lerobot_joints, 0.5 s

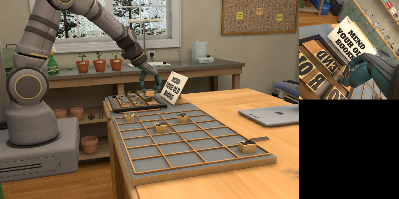R joints -13 16 25 107 -38 39 60, 454 233 80, -13 -1 -99, 99 3 -13, 29, tips 13 19 104, 18 60 105, 4 61 105. Torso joints 533. Base. Camera 224 -803 297, 21 95 -23, 97 -23 -4
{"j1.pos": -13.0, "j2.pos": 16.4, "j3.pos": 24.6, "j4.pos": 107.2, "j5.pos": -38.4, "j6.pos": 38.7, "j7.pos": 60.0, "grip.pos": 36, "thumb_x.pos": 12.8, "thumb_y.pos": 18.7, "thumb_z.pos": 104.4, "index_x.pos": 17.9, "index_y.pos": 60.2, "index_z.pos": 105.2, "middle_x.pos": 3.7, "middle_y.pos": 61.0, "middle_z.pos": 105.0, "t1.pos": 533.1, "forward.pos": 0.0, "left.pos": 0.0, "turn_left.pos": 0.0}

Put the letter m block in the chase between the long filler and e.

{"j1.pos": -14.7, "j2.pos": 17.6, "j3.pos": 23.7, "j4.pos": 106.8, "j5.pos": -40.6, "j6.pos": 38.6, "j7.pos": 64.0, "grip.pos": 18, "thumb_x.pos": 13.9, "thumb_y.pos": 31.0, "thumb_z.pos": 101.9, "index_x.pos": 17.2, "index_y.pos": 51.2, "index_z.pos": 103.2, "middle_x.pos": 3.8, "middle_y.pos": 56.5, "middle_z.pos": 103.9, "t1.pos": 533.1, "forward.pos": 0.0, "left.pos": 0.0, "turn_left.pos": 0.0}
